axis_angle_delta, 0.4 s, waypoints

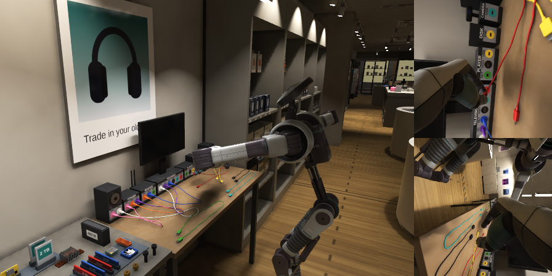R 418 -341 138, 61 44 -66, -50 86 12, 16, tips 21 33 153, 23 84 155, 9 54 92. L 739 88 93, 48 59 -65, -83 54 -13, 0, tips 18 -45 153, 24 -71 155, 9 -56 78. Base. Camera -318 1760 835, 49 -84 -24, -86 -50 1

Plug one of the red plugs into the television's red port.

right position: 0.0 0.0 0.0; rotation: -0.87 0.43 -0.24 0.1; gripper: 1.6; thumb: 0.0 0.0 0.0; index: 0.0 0.0 0.0; middle: 0.0 0.0 0.0
left position: 0.3 1.5 0.0; rotation: 0.00 -0.01 -1.00 23.9; gripper: 0.0; thumb: 0.4 -1.8 -0.6; index: 0.3 1.8 -0.7; middle: 0.0 0.0 0.0
base: 0.0 0.0 0.0
